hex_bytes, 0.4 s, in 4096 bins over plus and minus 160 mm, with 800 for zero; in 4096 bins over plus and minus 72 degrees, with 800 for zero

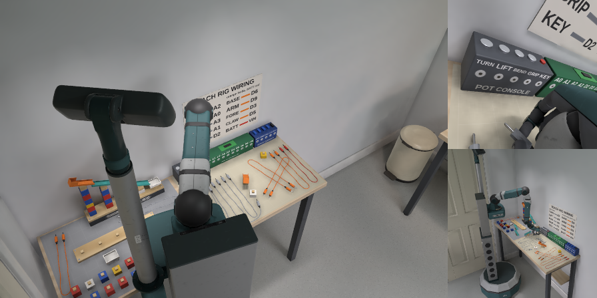R -92 1426 1141, -12 99 2, 17 0 99, 0, tips 18 35 106, 19 56 108, 7 45 64. Base. Camera 1449, 1 71 70, 100 -1 0

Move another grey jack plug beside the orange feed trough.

528AD171C7E38058D2FF2800800800800800800800800800800800800
